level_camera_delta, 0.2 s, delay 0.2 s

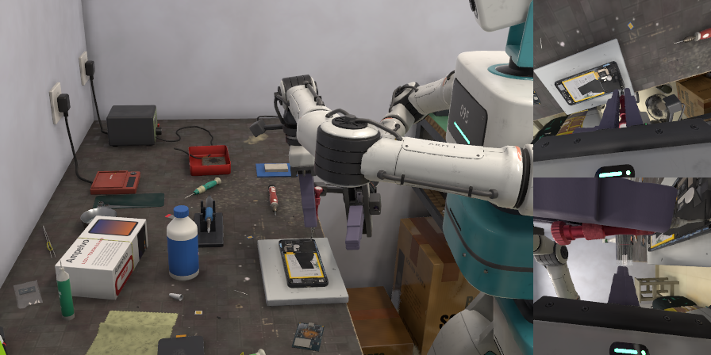R 162 560 978, -19 5 -98, 16 99 2, 0. L 94 574 1095, 13 99 -2, 9 0 100, 11. Base. Camera 646, 0 41 91, 100 -1 0

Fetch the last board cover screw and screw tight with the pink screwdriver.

R500500500500500500501 L502502502501608500489 B500500500
